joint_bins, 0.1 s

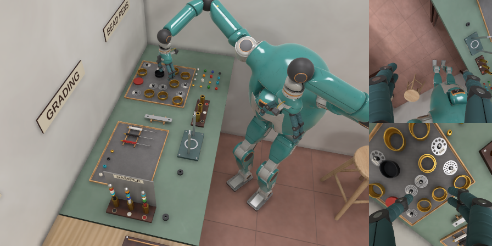R joints 78 122 -76 109 109 -70 -84, 336 -541 134, 0 0 -100, 2 100 0, 69, tips 0 -44 145, 12 42 147, -12 42 147. L joints 143 72 -80 87 -56 115 -36, 431 218 444, 0 0 -100, 0 -100 0, 126, tips 0 75 145, 12 -74 147, -12 -74 147. Torso joints 435. Base. Camera 1127 515 1222, -44 -49 -75, -76 65 2

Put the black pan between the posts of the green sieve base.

125 130 121 118 133 133 112 140 128 128 128 128 128 128 128 128 128 128 128 128 128 128 128 128 255 128 128 128 128 128 128 128 128 128 128 128 128 128
